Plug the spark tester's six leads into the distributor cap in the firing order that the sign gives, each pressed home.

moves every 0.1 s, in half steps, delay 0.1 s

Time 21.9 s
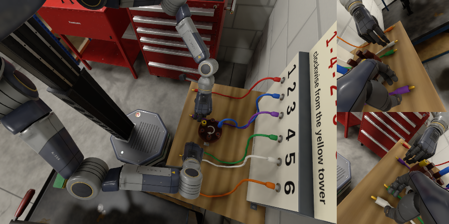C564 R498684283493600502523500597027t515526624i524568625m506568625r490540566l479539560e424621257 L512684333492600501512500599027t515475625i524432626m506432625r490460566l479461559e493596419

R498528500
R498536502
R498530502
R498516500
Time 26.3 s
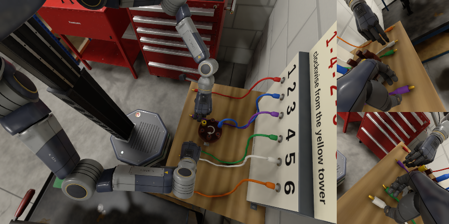C564 R497683283497600501519499598027t515526624i524567625m506568625r490540566l478539559e422622257 L512684333492600501512500599027t515475625i524432626m506432625r490460566l479461559e493596419

R498502502499502508500
hold
R498498500500500500500
hold
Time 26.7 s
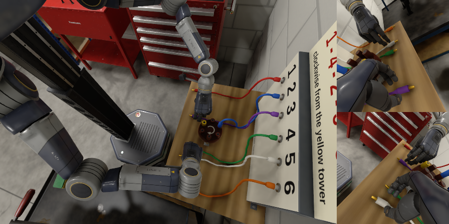C564 R497684283493600501520500598027t515526624i524567625m506568625r490540566l478539559e424621257 L512684334492600501512500599027t515475625i524432626m506432625r490460566l479461559e493596419

hold
R498506502
R498514500
R498526500
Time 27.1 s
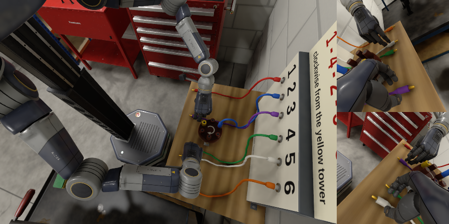C564 R497685283493600501520500598027t515526624i524567625m506568625r490540566l478539559e424621257 L512684334492600501512500599027t515475625i524432626m506432625r490460566l479461559e492596419

R498534500
R498530500
R498520500500500500500
R498510500
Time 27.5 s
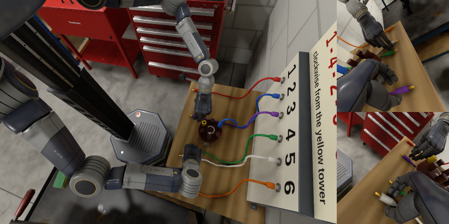C564 R497692283493600501520500598027t515526624i524567625m506568625r490540566l478539559e425621259 L512684334492600501512500599027t515475625i524432626m506432625r490460566l479461559e492596419

hold
hold
Rt500506500i500496500m500495500
hold
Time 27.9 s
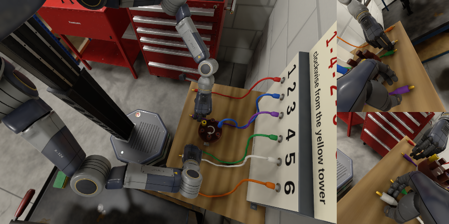C564 R497692283493600501520500598025t515527624i524567625m506567625r490540566l478539559e426621259 L512684334492600501512500599027t515475625i524432626m506432625r490460566l479461559e492596419

Ri500496500m500495500
Rt500505500i500496500m500495500
Rt500504500i500496500m500495500
Rt500504500i500495500m500495500
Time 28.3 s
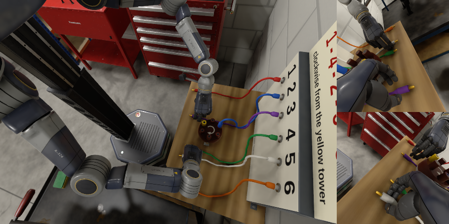C564 R497692283493600501520500598015t515532625i524562625m506561626r490540566l478539559e426621259 L512684334492600501512500599027t515475625i524432626m506432625r490460566l479461559e492596419

Rt500507498i499497499m500497498r500500499
Rt502519493i498492497m500492496r500500497l501500498
Rt503530487i498488495m499487493
Rt504530486i498486494m499486493r500500497l501500497
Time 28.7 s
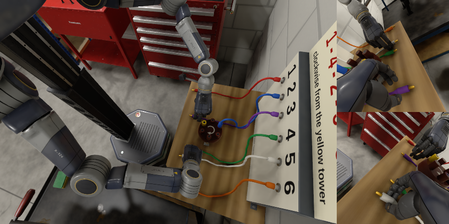C564 R497692283493600501520500598011t515534624i523561625m506560625r490540564l479539558e426621259 L512684334492600501512500599027t515475625i524432626m506432625r490460566l479461559e492596419

Ri498485494m499484492r500500497
Rt503529487r500500497l501500498
Rr500500497l500500498
Rr500500497l500500498
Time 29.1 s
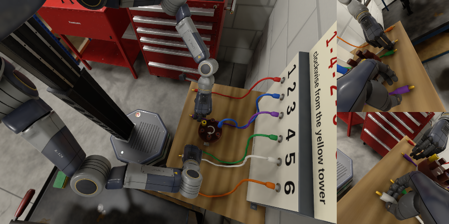C564 R497692283493600501520500598010t515535624i524561625m507560625r490540561l479539556e426621259 L512684334492600501512500599027t515475625i524432626m506432625r490460566l479461559e492596419

hold
R498496502r500501497l500501498
R498490502
R498480502
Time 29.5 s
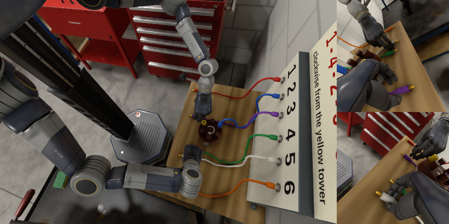C564 R497691283493600501520500598010t515535624i524561625m507560625r490540558l479540553e425621259 L512684334492600501512500599027t515475625i524432626m506432625r490460566l479461559e492596419

R498468500r499501499l500501498
R496462500
R498462500
R498468502r500502499l500501499
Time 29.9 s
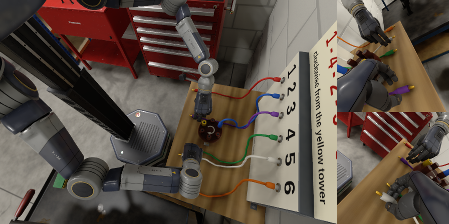C564 R497684283493600501520500598010t515535624i524561625m507560625r490541557l478541551e424621257 L512684334492600501512500599027t515475625i524432626m506432625r490460566l479461559e492596419

hold
hold
R498498500
hold
hold
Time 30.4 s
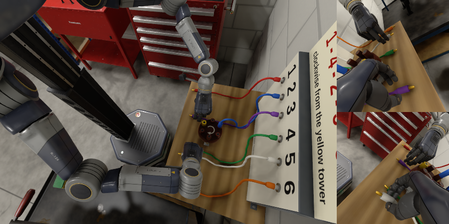C564 R497682283493600501520500598010t515535624i524561625m507560625r490543556l478542551e424620256 L512684334492600501512500599027t515475625i524432626m506432625r490460566l479461559e492596419

R496490502501498486500
R494478501500494472500
R494462503499492460500
R497446508500490452500
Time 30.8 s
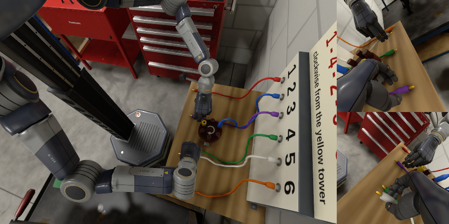C564 R497679283507600502517497598010t515535624i524561625m507560625r490543556l478542551e419622256 L512684334492600501512500599027t515475625i524432626m506432625r490460566l479461559e492596419

R505440510500490448500
R515440515500490448500
R522446520500490448500
R530452523500490448500
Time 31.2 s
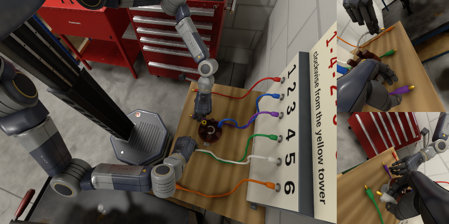C564 R501666286545589504507492599010t515535624i524561625m507560625r490543556l478542551e405629258 L512684334492600501512500599027t515475625i524432626m506432625r490460566l479461559e492596419

R536460525500490448500
R540466529500490448500
R546474530500490448500
R550482530500490448500
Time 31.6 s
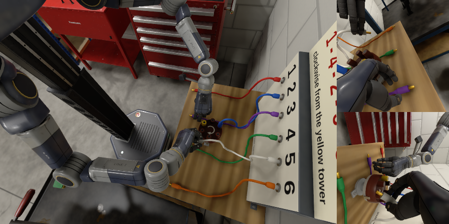C564 R511657292575566509496491600010t515535624i524561625m507560625r490543556l478542551e401633265 L512684334492600501512500599027t515475625i524432626m506432625r490460566l479461559e492596419

R552490530500488448500
R552496529499488446500
R546502522499490446500
R537508515500492448500
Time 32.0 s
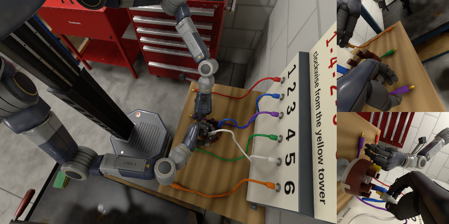C564 R524654298593532516485494599010t515535624i524561625m507560625r490543556l478542551e405635270 L512684334492600501512500599027t515475625i524432626m506432625r490460566l479461559e492596419

R525510508500492456500
R514508503499494464500
R506502501498498478500
R500498502
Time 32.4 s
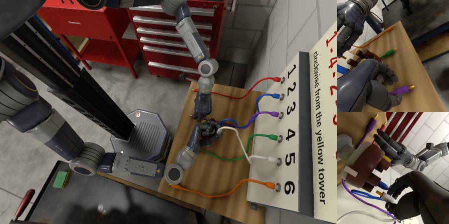C564 R529655300598504521479499598010t516535624i524561625m507560625r490543556l478542551e411636274 L512684334492600501512500599027t515475625i524432626m506432625r490460566l479461559e493596419

hold
hold
hold
R496504502 L500508500
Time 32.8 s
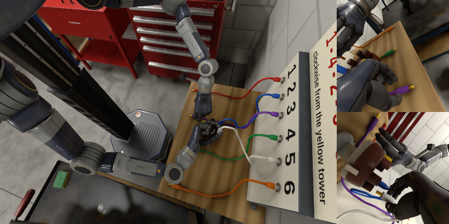C564 R529655300598502521479500598010t516535624i524561625m507560625r490543556l478542551e411636274 L512684334492600501512500599027t515475625i524432626m506432625r490460566l479461559e492596419

R494508503 L500520500
R496510504 L498530500500502502500
R498510502 L498534500
R498514500500498502500 L498528500
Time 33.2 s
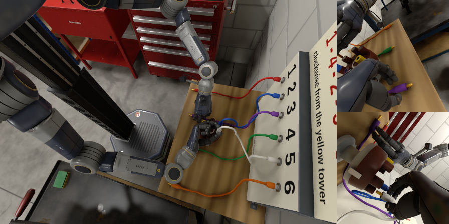C564 R529657301598502521479500598010t516535624i524561625m507560625r490543556l478542551e411636275 L512690333491600501513500599027t515475625i524432626m506432625r490460566l479461559e491600416

R498516500500498504500 L498518500
R498510500
Rt505529487 L498502502
hold
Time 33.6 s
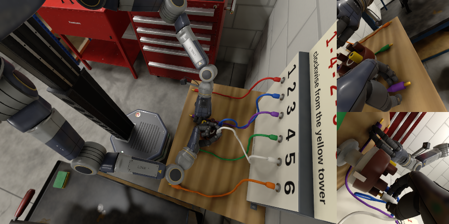C564 R529659301598504522478499598010t515535624i524560625m507560625r490543556l478542551e412635274 L512692333491600501513500599027t515475625i524432626m506433625r490460566l479461559e490602415

hold
R500508500502500502500t507542475i496478490m498477487l501500501 Lt500491500i500509500m500507501
R500514500504500502500t510553459i494470484m497470480 Lt501488497i499506499m500504499
R498520500508500503500m498469480 Lt504464485i497518494m499517493r500500498l500499498
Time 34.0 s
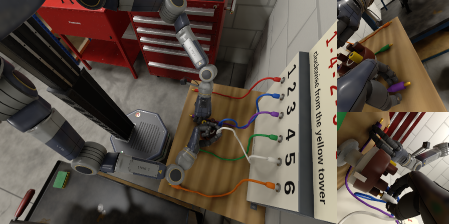C564 R529659300598504522478498598010t515536624i523560625m506560625r490543556l478542551e413635274 L512692333491600501513501599020t515471625i524436626m506435625r490460566l479461559e490602415

R498524500514500505500t512553458i495469483m498469479 Lt508449466i495528486m498527485r500500497l501500497
R500524500516500505500 Lt509449462i495531484m498529483
R498530498514500505500 Lt507454469i496528486m498526486r500500497l501500497
R498536496513500507500t512553458i494470484m498469480 Lt505460475i495524489m498522488r500500497
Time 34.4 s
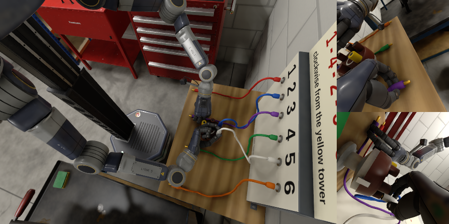C564 R529661300597502523478488597009t513536623i524560625m506561625r490543556l478542551e415635274 L512692334491600501513500599009t516463623i525439625m506438624r490460563l479461557e490602415

R498538498513500509500 Lt504463479i496522491m498520490l500500498
R500532500507502507500 Lt504464480i496521491r500500497l500500498
R498528502 Lt504465481i494518492m499519491l500500498
R498518502486502503500 Lt506460477i492520491m505520490r500499497l500499498
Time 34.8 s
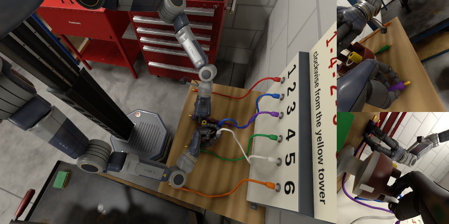C564 R529663300597501523477479595008t509537623i524559625m506562626r490543556l478542551e419633275 L512692334491600501513500599009t515464623i526440625m499440624r491460560l479461554e490602415

R496506502474502502500 Lt507457474i495524489m504521489
R496498504472502500500 Lt507454471i497526488m499524487l500499499
R496492504474500498500 Lt505455472m496523488r499499499l500499499
R496492504484500497500 Lt505456474i496524489m497522489r499499499
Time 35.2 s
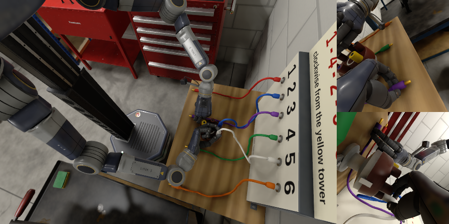C564 R529662300597504522478495597009t514536623i524560625m506560626r490543556l478542551e415635274 L513692333491600501513500599009t518464623i523440625m507440624r491459558l479460552e490602415

Lt504458475m498521489l500499499
Rt509553458i494469483m498471481 Lt504460477i496522490m498520490r500499499l500499499
Lt503462480i494520492m499518491
Rt506545472i495476489m499477487 L496502504t502465482i493517493m498516492r500499499
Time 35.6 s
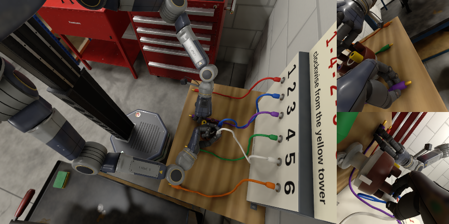C564 R529662300598504522478499598009t515536623i524560625m506560625r490543556l478542551e413635274 L513692333491600501513500599009t518465624i529443624m509440625r490458556l478458551e491602415

Rt501517493i499491497m499491496 L497494510t503466484i492515494r500499499
R496496502500500502500t500499500i500501500m500501500 L503482516t503467485m497515493
R488494499499502508500t500498500i499502500m501502500 L508462527t503470487i497514494m499513494
R476492496501504516500t500498500i499503500m501503500 L513444537t502477491i497511496m500510496r500499499
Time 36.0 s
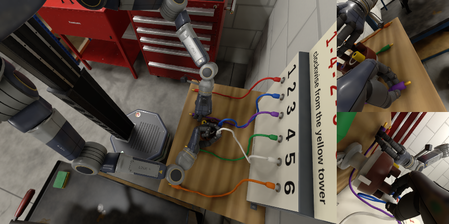C564 R529662301597506522478499598013t516534624i525562626m506561626r490543556l478542551e413635274 L513689336491600501513500599010t516465624i524441625m506440625r490457556l478458551e491601417

R459492490503508534500t500497500i499504500m500504500 L515430533
R445492483504512552500t500491500i499507500m500506500r500498503l500498502 L518422524r500499500
R440496475505514559500t500493501i499504500r500497504l500499503 L521420512t503477491i498511496
R442504469507514561500r500498506l501498506 L526420504500500500500
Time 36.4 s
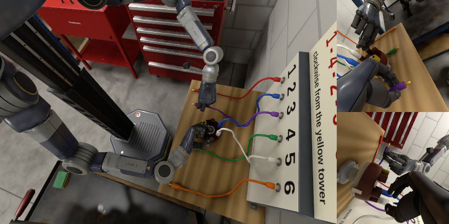C564 R519661298593534515487492599023t515529624i524567625m506566626r490542558l478541552e403637274 L517674342491600501513500599010t516465624i524441625m507440625r490457555l478458551e492591426

R444514469507514561500l500500504 L526420498498502498500
R449520468505514561500r500500502l500500503e496490476 L527420494497506492500t503475489i497512495m499511494
R453526466505514561500r500500502l500500502 L521420490490514481500t503472488i497514495m499513494
R455530464507514561500r500500502 L517420485481524468500t504469486i497515494m498514493
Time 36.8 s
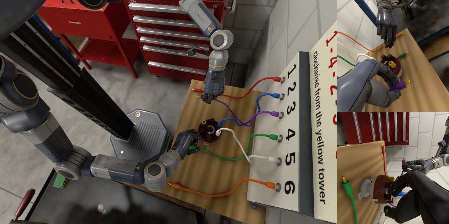C564 R507666290570571508502486599027t515526625i524568625m506568626r490540562l478540557e398636271 L523657341496600499517502599010t517465624i523440625m507440625r490457556l478458551e494581428

R461536467507514561500r500500502 L516426475475528462500
R468542471505514561500r500500502l500499501 L513434461473528460500t504470486m499514493
R480542478505514561500r500500502 L509446447471526459500i498516494
R491536485505512559500 L503458438469522459500t501478489
